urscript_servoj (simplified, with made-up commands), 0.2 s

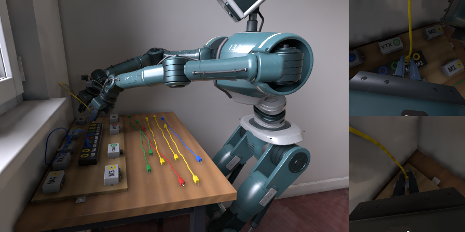R joints 89 31 -108 55 61 -60 77, 704 -355 838, 49 -39 -78, -62 -79 0, 11. L joints 87 -16 -107 40 80 -41 32, 636 -178 842, 53 -35 -77, -56 -83 0, 11. Torso joints 313. Base. Camera 511 822 1155, -22 -93 -30, -97 23 0
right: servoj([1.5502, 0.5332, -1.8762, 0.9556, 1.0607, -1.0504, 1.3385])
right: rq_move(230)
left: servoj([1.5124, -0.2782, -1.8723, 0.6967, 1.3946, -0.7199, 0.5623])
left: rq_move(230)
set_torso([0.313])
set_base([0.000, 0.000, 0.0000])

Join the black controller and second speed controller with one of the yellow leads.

right: servoj([1.5495, 0.5312, -1.8759, 0.9535, 1.0604, -1.0528, 1.3412])
right: rq_move(255)
left: servoj([1.5112, -0.2802, -1.8729, 0.6944, 1.3936, -0.7192, 0.5626])
left: rq_move(255)
